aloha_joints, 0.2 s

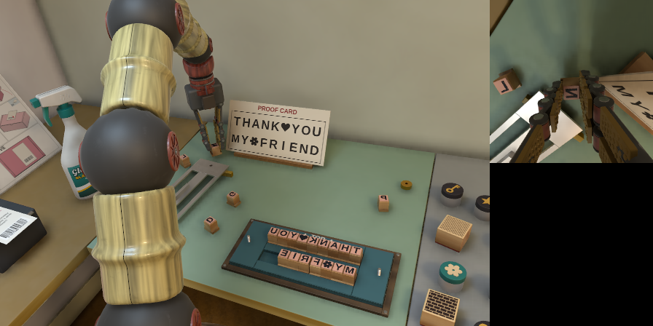R joints -5 32 22 66 0 60 160, 735 58 52, 0 -1 -100, 42 -91 0, 21. Torso joints 135. Base. Camera -248 -199 675, 81 14 -57, 10 -99 -11
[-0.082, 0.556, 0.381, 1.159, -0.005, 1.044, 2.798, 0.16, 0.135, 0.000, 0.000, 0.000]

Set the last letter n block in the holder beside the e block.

[-0.067, 0.466, 0.382, 1.221, 0.003, 1.069, 2.709, 0.14, 0.135, 0.000, 0.000, 0.000]
